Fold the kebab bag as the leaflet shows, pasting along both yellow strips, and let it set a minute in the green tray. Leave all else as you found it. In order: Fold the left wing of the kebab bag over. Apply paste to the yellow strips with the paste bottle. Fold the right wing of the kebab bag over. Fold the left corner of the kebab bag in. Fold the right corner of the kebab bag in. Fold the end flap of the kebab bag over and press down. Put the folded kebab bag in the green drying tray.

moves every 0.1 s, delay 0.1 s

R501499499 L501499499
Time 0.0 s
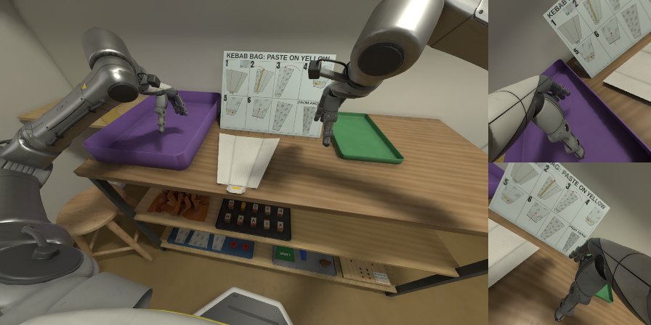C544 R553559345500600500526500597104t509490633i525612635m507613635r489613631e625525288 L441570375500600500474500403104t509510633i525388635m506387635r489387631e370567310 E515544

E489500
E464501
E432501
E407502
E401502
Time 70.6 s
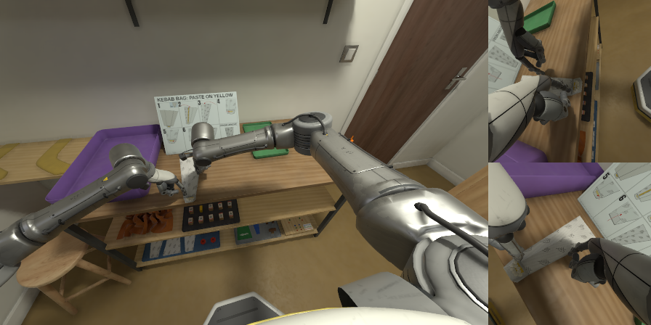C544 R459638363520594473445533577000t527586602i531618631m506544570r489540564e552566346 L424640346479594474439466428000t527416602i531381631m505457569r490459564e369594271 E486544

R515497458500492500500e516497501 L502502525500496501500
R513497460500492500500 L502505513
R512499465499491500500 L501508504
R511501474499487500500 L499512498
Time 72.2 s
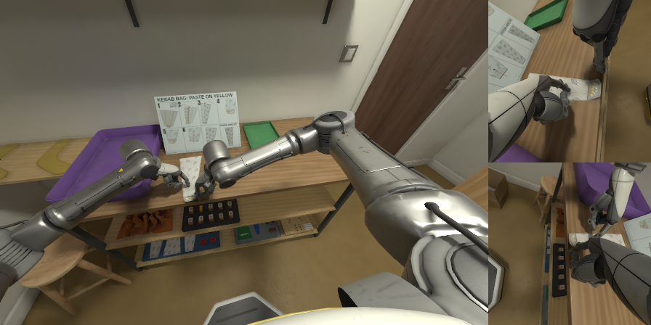C544 R469641343530595488413533537000t527586602i531619631m506544570r489540564e563565347 L424643354482596476441470425000t527416602i531381631m505457569r490459564e371596274 E486544

R489500499e488498501 Li499501501
R491500500 Li499500500
R493500501
R494500500 Li498501500
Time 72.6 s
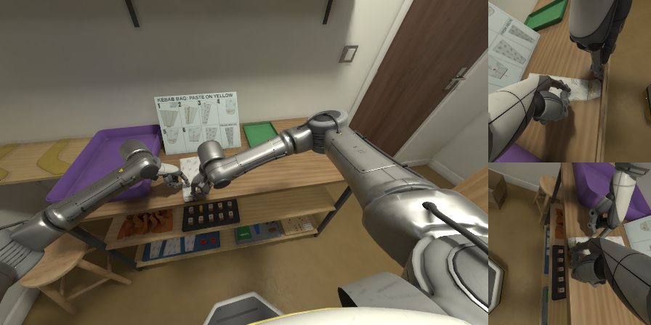C544 R465641343530594488413533537000t527586602i531618632m506544570r489540564e559565347 L424643354482596477441471425000t527416602i531381631m505457569r490459564e371596274 E486544

R493500501 Li499500500
R493500501 Li499501500
R495503500i500501499
R499506499
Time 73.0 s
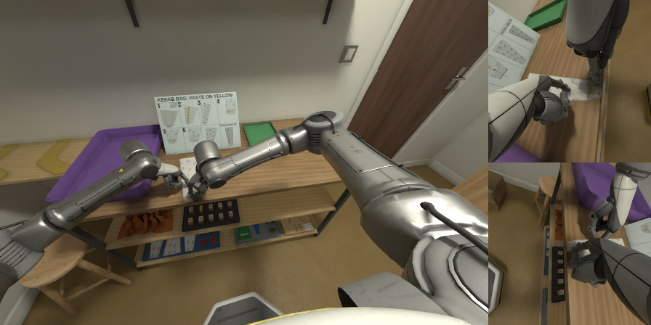C544 R463641343530595488413533538000t527586602i531618631m506544570r489540564e556566347 L424643354482596477441471425000t527416602i531381631m505457569r490459564e372596274 E486544

R503512498
R505514498
R505512498 Li498502501
R504511499i500499501
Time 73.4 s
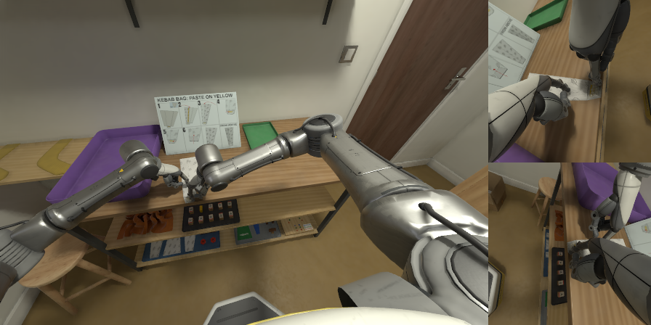C544 R463644343527596489412529538000t527586602i531620630m506544570r489540564e557568347 L424644354482595476441470425000t527416602i530380630m505457569r490459564e371596274 E486544

hold
hold
Ri501499501 Li500502501
Li500503501
hold
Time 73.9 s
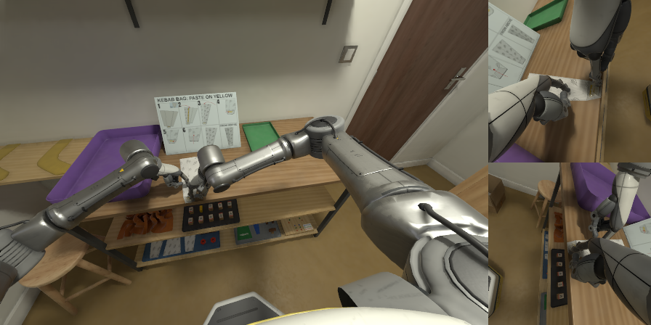C544 R462644343526596489412528538000t527586602i531619631m506544570r489540564e558569347 L424644354482595476441470425000t527416602i531381631m505457569r490459564e371596274 E486544

Li500503502
hold
R502508499 L499508498
R501503500 L500502499i500502501
R499496501498500495500 L501496500
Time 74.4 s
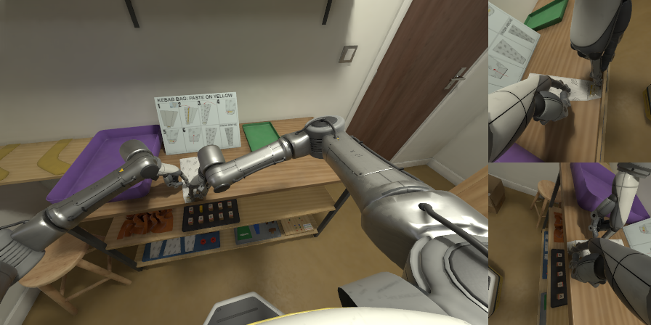C544 R463644343526596489412528538000t527586602i531618631m506544570r489540564e558569347 L424643354482595476441470425000t527416602i531381632m505457569r490459564e371596275 E486544

R499490500i501500500 L502491500
R499485500 L500487498i499503500
R497488506500501498500i500501499 L494486488500500501500i500499499
R493494515500503498500 L487490477502500499500
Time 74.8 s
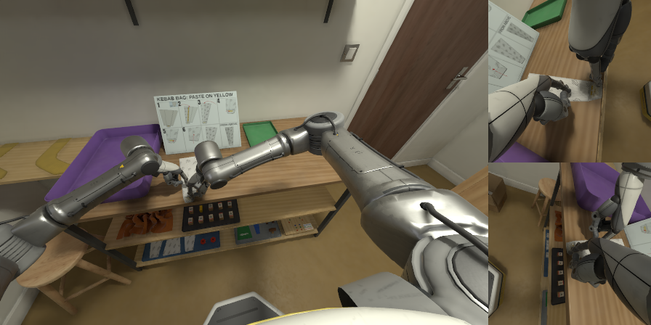C544 R463640343529595488413532537000t527586602i532618631m506544570r489540564e557565346 L424640353480594474442467426000t527416602i531384632m505457569r490459564e371593274 E486544

R488499525499505498500i499500500 L482495468503500498500
R484501531499505499500 L484498465503500497500
R486502530500505500500e479498500 L496503466504500496500
R490502523501504500500e484499499 L511507469505500496500
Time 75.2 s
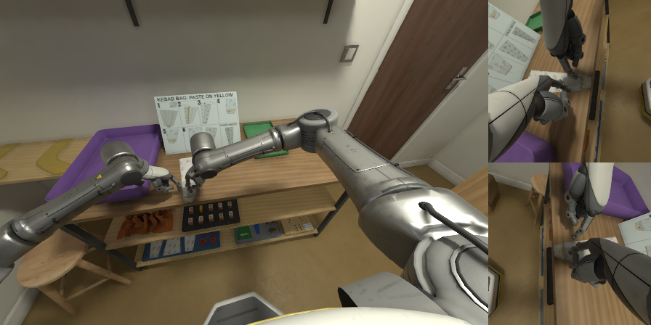C544 R457640354530594484416534542000t527586602i531619631m506544570r489540564e550564346 L418638341483596478441472424000t527416602i531382631m505457569r490459564e362594259 E486544

R496505513501502500500 L523511472506500495500
R500509503 L528512475506501495500
R503513499 L526512479505501496500
R504513498 L520509485503500497500
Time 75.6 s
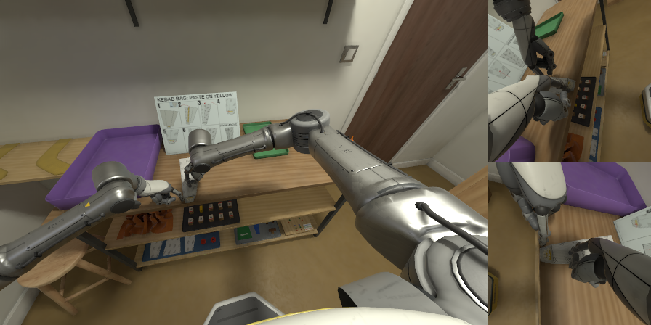C544 R455643359530594484417534545000t527586602i531618632m506544570r489540564e547565346 L428643329490599488439484423000t527416602i531382631m505457569r490459564e362601249 E486544

R505512497 L512506492502500498500
hold
Ri501501500
R503510499
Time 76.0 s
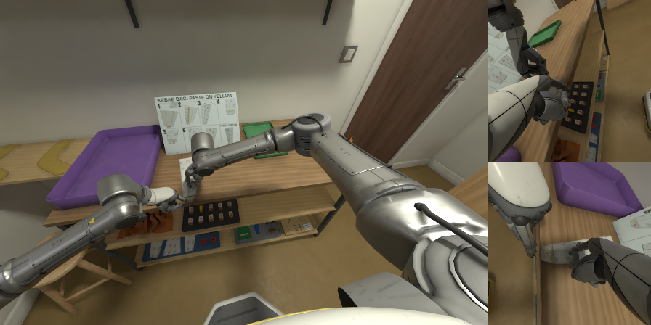C544 R455643359526595486416530545000t527586602i531618631m506544570r489540564e549567347 L430645328491599490439486422000t527416602i531382631m505457569r490459564e363604248 E486544

Ri501501499
Ri501502499
hold
hold
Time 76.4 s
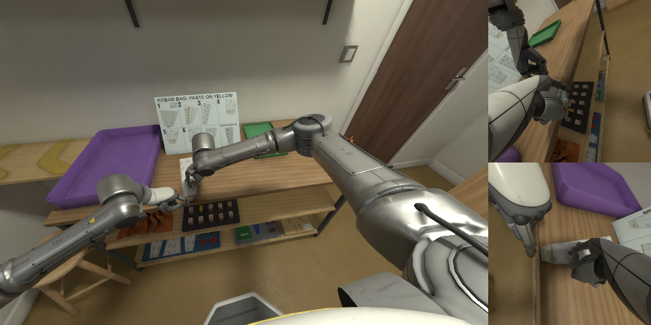C544 R455643359526596486416529545000t527586602i531618631m506544570r489540564e550567347 L430645328491599489439486422000t527416602i531382631m505457569r490459564e363604248 E486544

L500499500
Ri501503499
hold
L500500500
L500502502
Ri500503499 L500505505
L501505506
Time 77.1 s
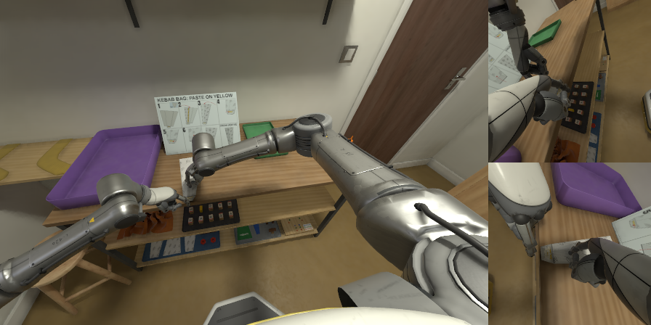C544 R455643359526596486416529545000t527586602i531618631m506544570r489540564e550567347 L430646329491599489439486422000t527416602i531382631m505457569r490459564e363604249 E486544

L500503506
L500500505
L499499504
L499497504
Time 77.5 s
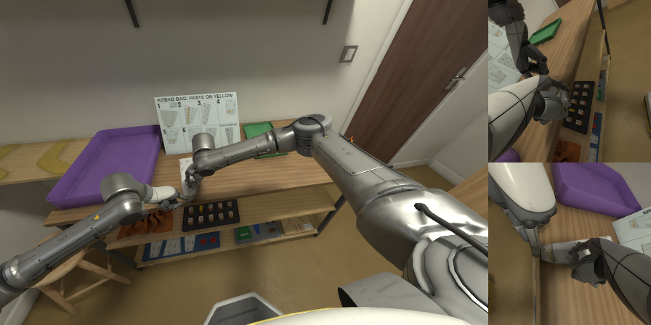C544 R455643359526596486416529545000t527586602i531618631m506544570r489540564e550567347 L430646331491599489439486422000t527416602i531382631m505457569r490459564e364604250 E486544

L499493505
L499490507
L498489510
L498490514498499501500
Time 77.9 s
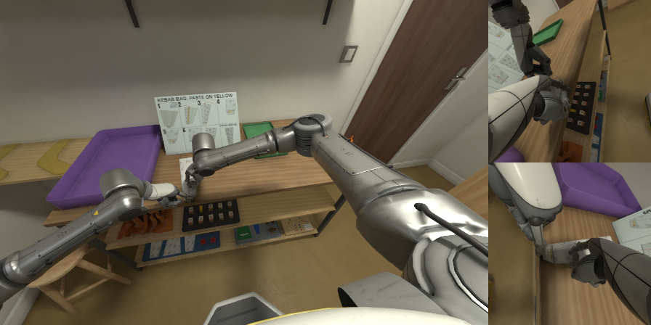C544 R455644359526596486416529545000t527586602i531619631m506544570r489540564e550567347 L429643334491599489438486422000t527416602i532382631m505457569r490459564e363602253 E486544

L498492516496498503500i499499499
L499495516494498505500
L499498515492499506500i500499500
L501501511491500507500
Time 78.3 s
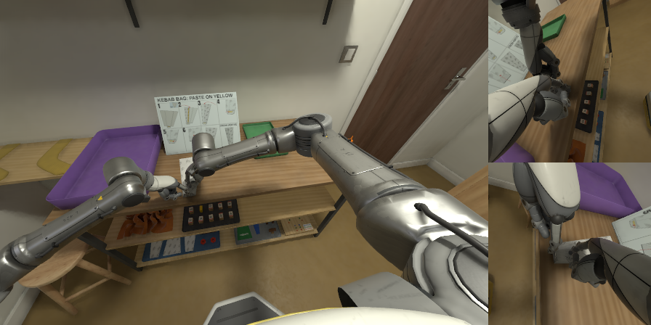C544 R455644359526596486416529545000t527586602i531619631m506544570r489540564e550567346 L429641340486597481441477423000t527416602i531381631m505457569r490459564e366599263 E486544

L502502505492500507500
L503503500494500505500
L501504499
Ri501502500 L500507498
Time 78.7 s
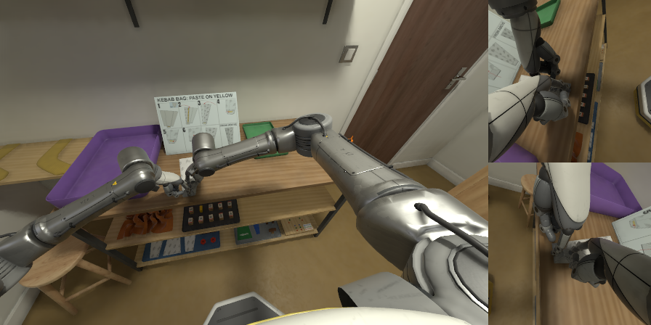C544 R455644359526596486416529545000t527586602i531619631m506544570r489540564e549567346 L429642340480594473443466425000t527416602i531381631m505457569r490459564e369597269 E486544

L498511497
L498512497
L498509498
Ri501502499 Li499499499
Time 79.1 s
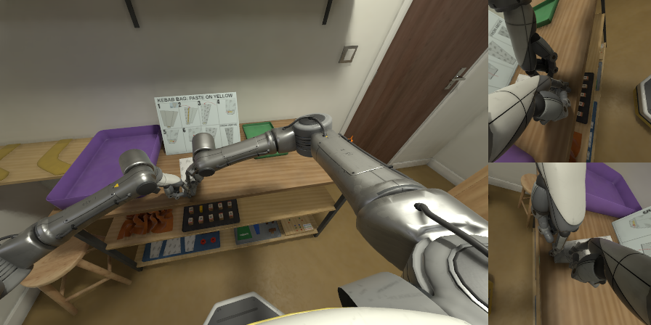C544 R455644360526596486416530545000t527586602i531620631m506544570r489540564e549568347 L429644340481595475442469425000t527416602i532382631m505457569r490459564e368599267 E486544

Li499499499
hold
Ri501501500 Li498500500
hold
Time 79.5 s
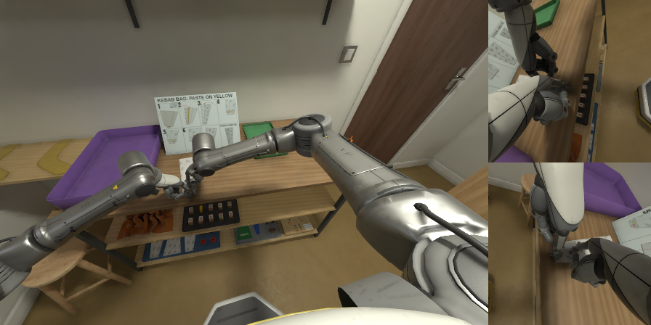C544 R455644360526596486416529545000t527586602i531620631m506544570r489540564e549568347 L429644340482595476442469425000t527416602i532382631m505457569r490459564e368599267 E486544

Li498501501
Ri501502499
hold
L499504500i498499500
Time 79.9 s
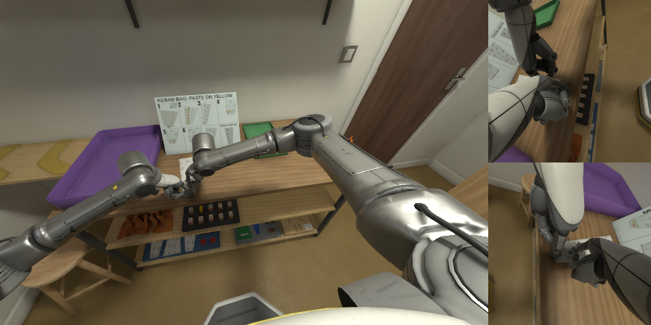C544 R455644360526596486416529545000t527586602i531620631m506544570r489540564e549568347 L429644340482595476442469425000t527416602i531382631m505457569r490459564e368599267 E486544

L500498501
L501492502
Ri501501499 L501486502i498499500
L501488502502500499500
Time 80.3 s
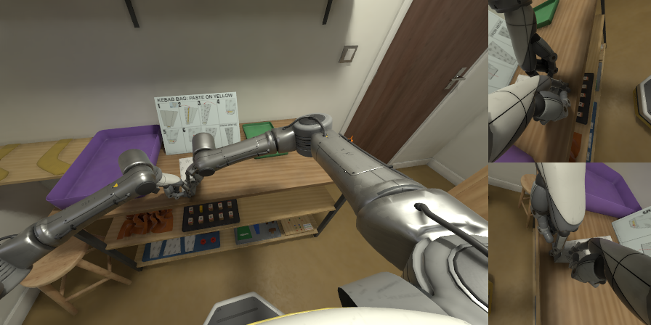C544 R455643359526596486416529545000t527586602i532620631m506544570r489540564e550567346 L429641340480594474443467425000t527416602i530382631m505457569r490459564e368597269 E486544

Ri500500499 L500499502508500494500i500499500
Ri500499500 L499509503512500491500i501500500
L500513504514500489500i502500500
Ri500498501 L500514504512500491500
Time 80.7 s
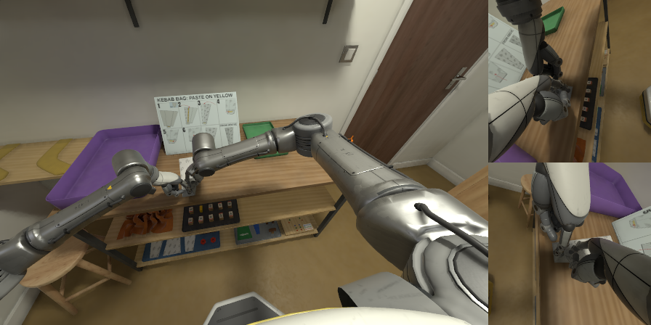C544 R455644359526596486416529545000t527586602i531620630m506544570r489540564e550567346 L429642342488598485440481422000t527416602i530381631m505457569r490459564e367601260 E486544

L500513502
Ri500498501 L500512500
Ri500497501 L500512498
L499510497
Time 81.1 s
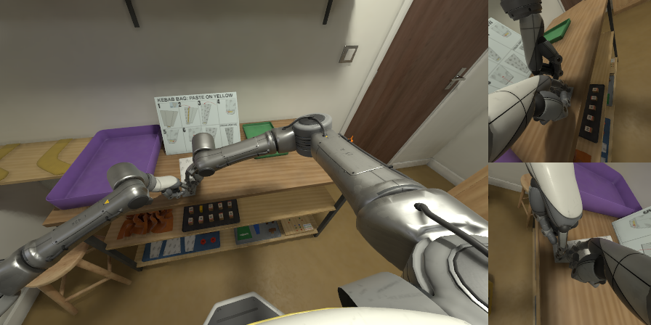C544 R455644359526596486416530545000t527586602i531620630m506544570r489540564e550567346 L430647343495600493439491421000t527416602i531381631m505457569r490459564e367605256 E486544

Ri500497502 Li500501500
L500507499499500501500
Ri501496502 Li500504501
L501503500i500505502
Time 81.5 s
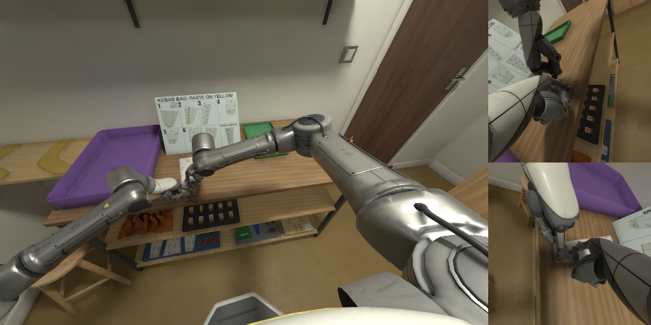C544 R455644360526596486416530545000t527586602i531620631m506544570r489540564e549567347 L429648343497600495439494421000t527416602i531379630m505457569r490459564e367606254 E486544

Ri501496502 L502497501
Ri501496502 L502492502
Ri500496502 L502487501i500504502
L496488499i500501500
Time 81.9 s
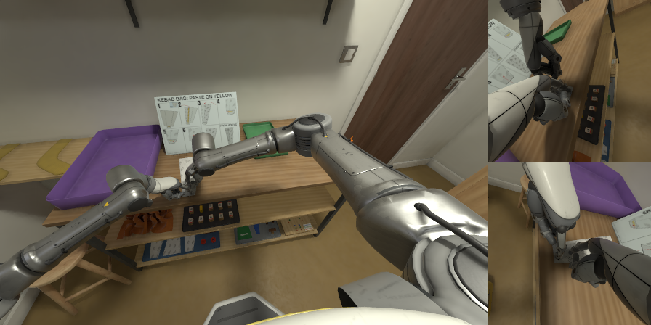C544 R455643359526596486416529545000t527586602i532619631m506544570r489540564e550567346 L430645343495600494439492421000t527416602i531383632m505457569r490459564e366604256 E486544

Ri500497501 L488496497i500499499
L486504497i500498499
L492509498
R503506498i500496501 L497510498i500499500
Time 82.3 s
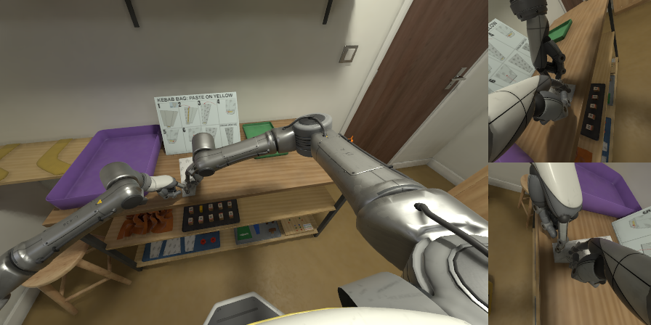C544 R455643359526596486416529545000t527586602i531620631m506544570r489540564e550567346 L426645342495600493439492421000t527416602i531382631m505457569r490459564e365603254 E486544

R501499499 L499511498
R500493499i500495501 L499509498
R500487499
R505485498501501500500i500501500 L500507498
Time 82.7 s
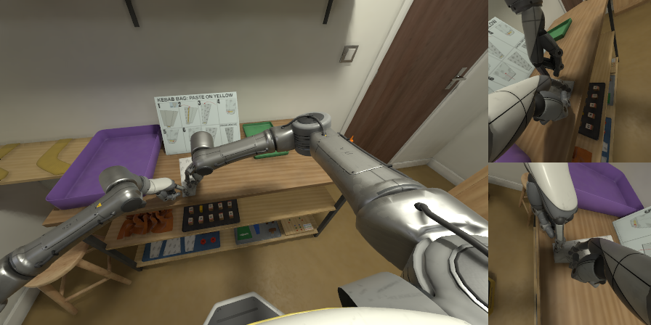C544 R455642359529595485417533545000t527586602i531615632m506544570r489540564e548565346 L425648342496600495439494421000t527416602i532380630m505457569r490459564e365604251 E486544

R514486496503502505500i500503499 Li499502501
R525490493506503510500
R535494491509504515500 Li498503501
R545501487512505520500i500501500 Li498503502
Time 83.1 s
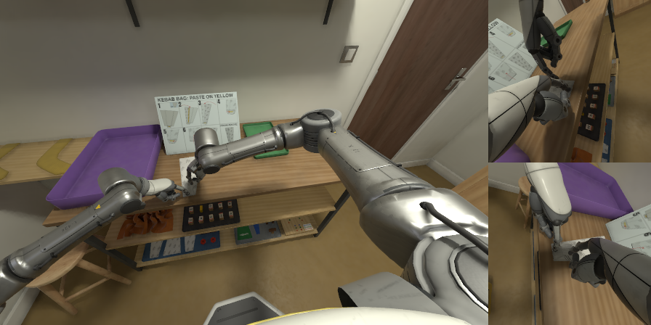C544 R463637357517598492416518551000t527586602i531618631m506544570r489540564e564567346 L425648342497600495439495421000t527416602i532380630m505457569r490459564e365604251 E486544

R553507484515507526500
R546508485513506522500 Li499504502
R526506490507503512500 Li499502501
hold
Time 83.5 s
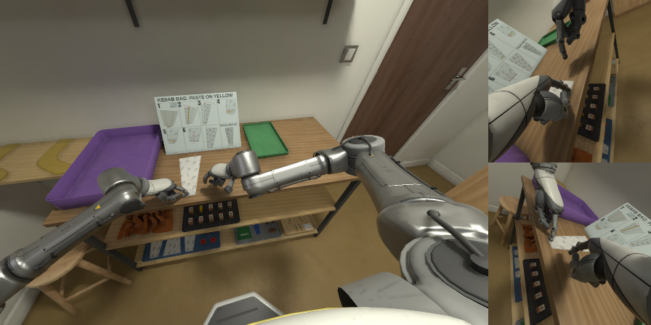C544 R477638353490599508419487557000t527586602i531619631m506544570r489540564e592584334 L425648342497600496439495421000t527416602i530380631m505457569r490459564e363604251 E486544

hold
R499500500499500500500
Li499502500
hold
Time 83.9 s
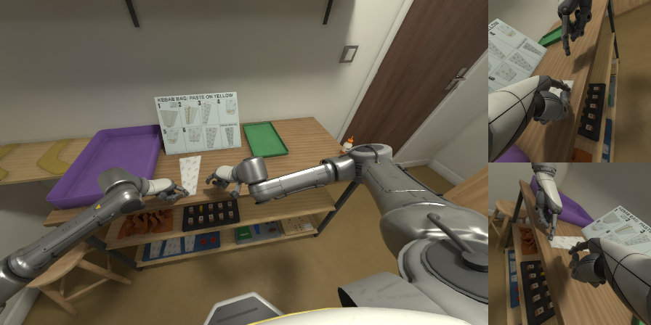C544 R478639353489599508419486557000t527586602i531619631m506544570r489540564e593584334 L425648342497600496439495421000t527416602i532379631m505457569r490459564e364604251 E486544

Rt499498503i499500500m500500499 Li499504501
Rt496485516i498498502m500496509r500498505 Li499505502
Rt489450533i496496503m500510542r500499529 Li499506502
Rt485423530i495494503m500545561r499522558
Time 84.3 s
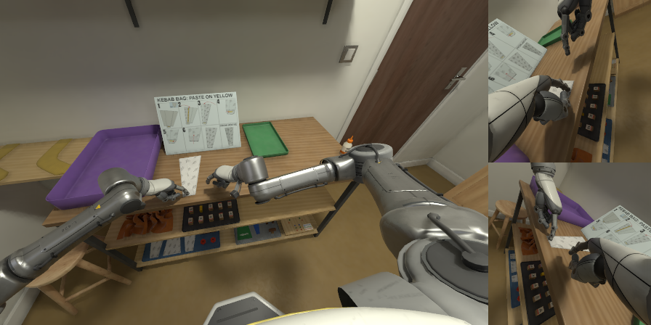C544 R478639353489599508419486557000t523569620i529617633m505540585r490537574e593584334 L425648342497600495439495421000t527416602i531379630m505457569r490459564e364604251 E486544

Rt487431515i496495502m501569551r498559559
Rt492450499m501556521r499564535 Li499507503
Rm501528503r501543509
Rm500510499r501519499
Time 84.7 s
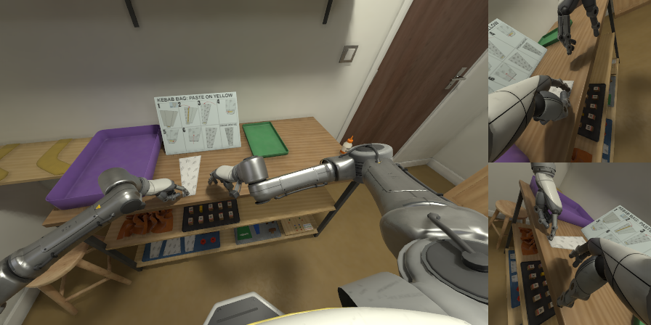C544 R478639353489599508419486557096t510497635i525613635m506606636r488596633e593584334 L425648342497600496439495421000t527416602i531380630m505457569r490459564e364604251 E486544

Rr501513498 Li499508503
R498500497502501501500t501504500i500494501m500495500r500498499e498503500 L501503499
R493501492504503503500t501508501i500490501m500490501r500490500 L501498500
R486503486506504505500t502510500i500489500m500488500r500488500 L501493500i499508503
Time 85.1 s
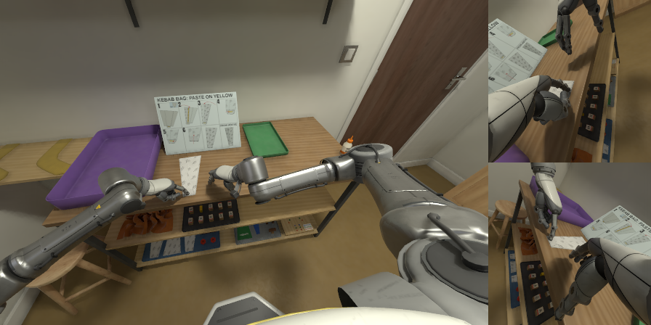C544 R477639352488599510420484558098t509494634i525608635m506608635r489606631e592586333 L425647342497600495439494421000t527416602i531381631m505457569r490459564e364604252 E486544

R481504481508505506500t502510500i500490500m500489500r500491500 L501489500
R478504477509506507500t502510500i500490500m500489500r500491500 L500490504500500501500i500502500
R477505476511507508500t502510500i500490500m500489500r500490500 L499495513501500499500i501496498
R476506476512507509500t502511500i500489500m500489500r500490500e474545479 L497501526503500498500i501494498
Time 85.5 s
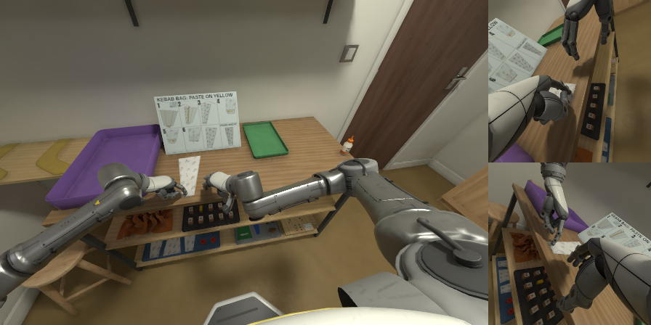C544 R469640345480596522426471561071t511507634i525594636m506593636r489592632e585603327 L425644343496600494439493421000t527416602i530388633m505457569r490459564e365602254 E486544

R476507476512508509500t502511500i500489500m500490500r500490500e472543477 L495504537505500496500
R477507477512508509500t502510500i500489500m500490500r500489500e472541475 L495506539506500496500
R479507478513508509500t502510500i500490500m500489500r500489500e474538472 L495505533506500497500i500499500
R483508480513508510500t501509500i500494500m500495500r500495500e477534472 L497505521504500498500
